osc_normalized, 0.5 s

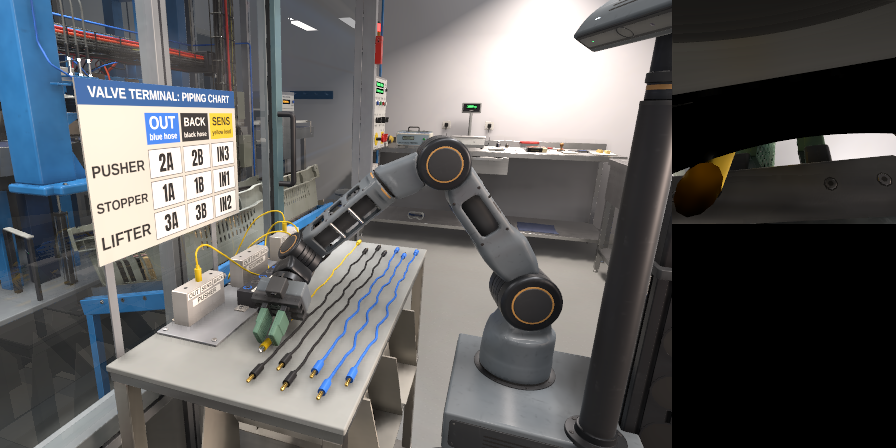R 489 270 23, -6 85 -52, -100 -7 0, 19. Base. Camera 139 861 408, 34 -90 -26, -93 -36 1

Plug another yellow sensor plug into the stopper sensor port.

[0.001, 0.001, -0.005, 0.001, -0.004, -0.001, 1.00, 0.000, 0.000, 0.000]
